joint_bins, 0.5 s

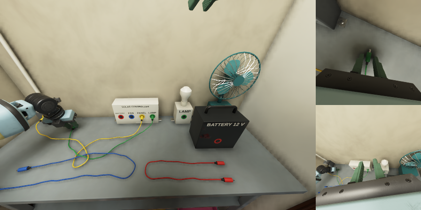R joints 154 25 -69 89 81 -82 45, 546 -44 1356, 77 37 -52, 43 -90 0, 28. L joints 110 71 -82 84 76 -70 34, 583 537 872, 34 10 -94, 31 -95 1, 28. Torso joints 369. Base. Camera 216 11 1291, 83 10 -54, 12 -99 0

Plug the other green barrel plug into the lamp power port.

128 128 128 127 128 128 128 64 125 126 127 124 128 131 126 64 128 128 128 128
